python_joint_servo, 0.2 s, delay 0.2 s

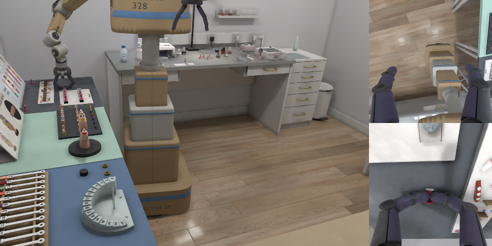R joints -57 39 20 99 -54 -38 140, -36 -492 759, -18 -2 -98, 11 -99 0, 1, tips 0 -10 130, 0 7 130. L joints 125 12 -104 90 -83 34 -103, 386 136 1187, 0 0 -100, 0 -100 0, 126, tips 0 75 146, 0 -74 147. Torso joints 612. Base. Camera 1802 -174 1412, -88 19 -43, 19 98 5
right.servo_j([-1.000, 0.681, 0.345, 1.733, -0.942, -0.667, 2.445])
right.gripper.move(0.001)
right.move_thumb(0.000, -0.010, 0.130)
right.move_index(0.000, 0.007, 0.130)
left.servo_j([2.179, 0.201, -1.823, 1.577, -1.452, 0.590, -1.806])
left.gripper.move(0.126)
left.move_thumb(0.000, 0.075, 0.146)
left.move_index(0.000, -0.074, 0.147)
torso.move(0.612)
base.move(0.000, 0.000, 0.000)

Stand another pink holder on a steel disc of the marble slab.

right.servo_j([-1.050, 0.667, 0.424, 1.818, -1.017, -0.683, 2.491])
right.gripper.move(0.000)
right.move_thumb(0.000, -0.009, 0.129)
right.move_index(0.000, 0.005, 0.129)
left.servo_j([2.177, 0.203, -1.823, 1.580, -1.450, 0.587, -1.804])
torso.move(0.613)
